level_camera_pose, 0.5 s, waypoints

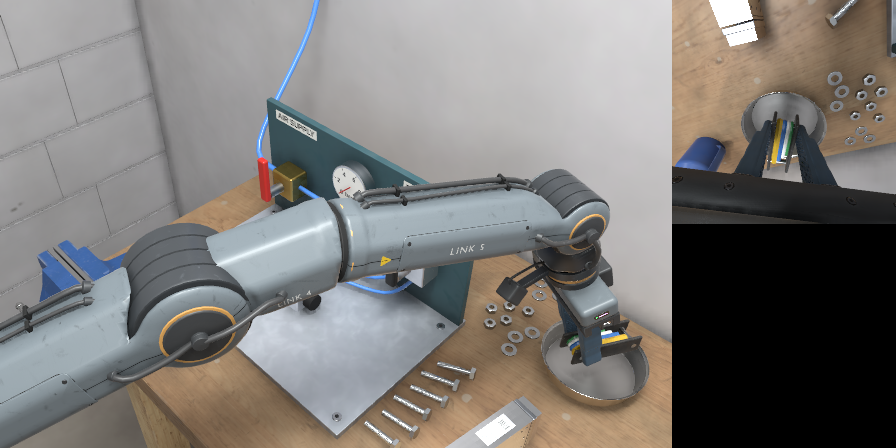R 341 731 595, 32 94 8, -26 0 97, 35. Camera 1692, 0 65 76, 100 1 0
R585683399532594508474500597035

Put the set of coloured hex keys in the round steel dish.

R585695399533594508474501597000
